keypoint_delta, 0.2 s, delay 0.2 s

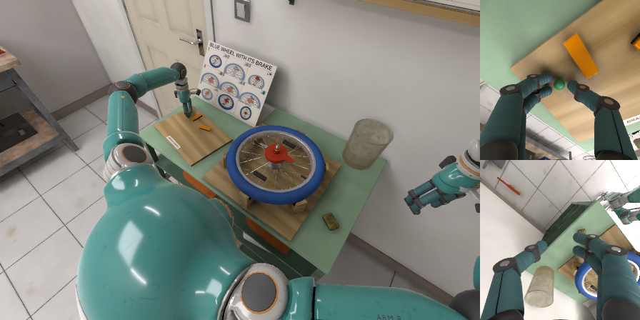R 455 516 273, 0 100 -1, -99 0 -14, 40, tips 0 -29 146, 12 28 147, -12 28 147. L -271 791 949, 1 100 0, 11 0 -99, 23, tips 0 20 146, 12 -20 147, -12 -20 147. Base. Camera 820, 0 78 63, 100 0 0

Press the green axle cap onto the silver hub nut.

R500500500504500501495500500t500500500i500501500m500501500 L500501500497499524502499478t500492499i500508500m500508500 B500500500
